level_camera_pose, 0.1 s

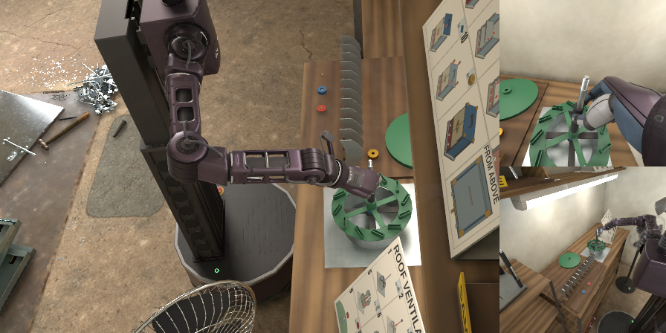R 85 1157 842, 23 86 45, 90 -2 -43, 6, tips 13 25 104, 13 50 106, 6 38 53, -8 36 47, -18 35 43. Base. Camera 1356, -14 77 62, 98 18 0
R521789461523586545590498457006t500500500i500500500m500500500r500500500l500500500 B500500500

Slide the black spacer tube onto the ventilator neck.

R521789461523586545590498457010t500497500i500503500r500499501
